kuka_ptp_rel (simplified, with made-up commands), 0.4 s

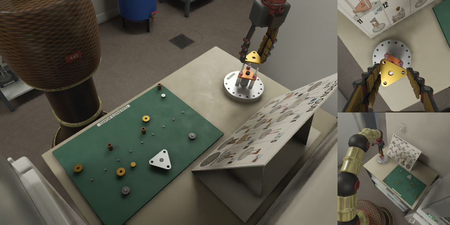R joints -34 49 23 56 0 53 62, 653 423 161, -1 0 -100, -46 -89 1, 58. Torso joints 411. Base. Camera 935 -236 666, -45 44 -78, 68 73 2

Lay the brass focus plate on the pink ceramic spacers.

PTP_REL {A1 -0.01, A2 0.66, A3 0.12, A4 -0.30, A5 0.01, A6 -0.47, A7 0.00}
GRIP(48.7)
